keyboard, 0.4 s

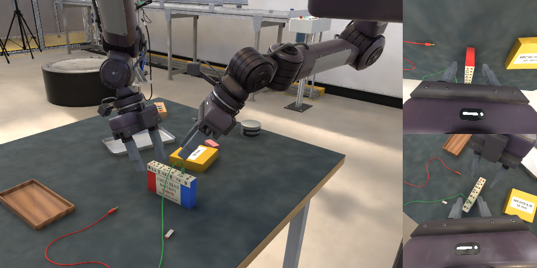R -26 307 612, -59 81 1, 2 0 100, 34. L -108 365 660, 34 91 -25, 58 0 81, 59. Base. Camera 439, 1 41 91, 100 -2 0

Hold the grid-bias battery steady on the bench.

L> d11 f40 s9
